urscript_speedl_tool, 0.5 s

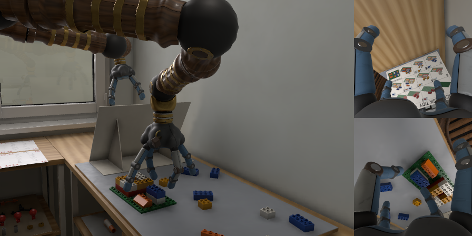R -37 369 994, 0 100 0, -61 0 79, 67, tips 0 -44 178, 121 0 175, 1 43 177, -121 0 175. L -252 216 1736, 21 97 -14, 59 0 81, 195, tips 0 110 179, 110 0 179, 0 -110 179, -110 0 179. Base. Camera 469, 0 18 98, 100 -2 0

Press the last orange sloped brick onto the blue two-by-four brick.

speedl(in_tool([0.009, -0.278, 0.008, -0.01, -0.01, -0.40]), a=5) # right
rq_move(163) # right
set_thumb([0.000, 0.000, 0.002]) # right
set_index([0.027, 0.000, -0.020]) # right
set_middle([0.001, 0.004, 0.002]) # right
set_ring([-0.025, 0.000, -0.021]) # right
speedl(in_tool([-0.001, -0.001, -0.001, 0.00, 0.00, 0.00]), a=5) # left
rq_move(0) # left
set_thumb([0.000, 0.000, 0.000]) # left
set_index([0.000, 0.000, 0.000]) # left
set_middle([0.000, 0.000, 0.000]) # left
set_ring([0.000, 0.000, 0.000]) # left
set_base([0.000, 0.000, 0.000])
